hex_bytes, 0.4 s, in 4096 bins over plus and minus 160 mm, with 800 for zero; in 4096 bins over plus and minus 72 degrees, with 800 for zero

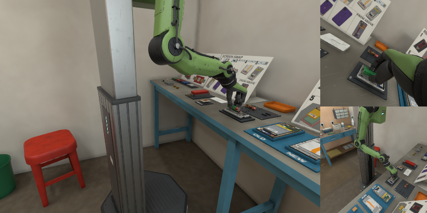R 360 270 739, 8 99 9, 93 -10 35, 13, tips 15 33 125, 24 61 126, 7 62 125, -10 42 57. Base. Camera 319, 0 35 94, 100 0 0

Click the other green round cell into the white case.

7F47D7807800800800FFF800800800800800800800800800800800800800800800
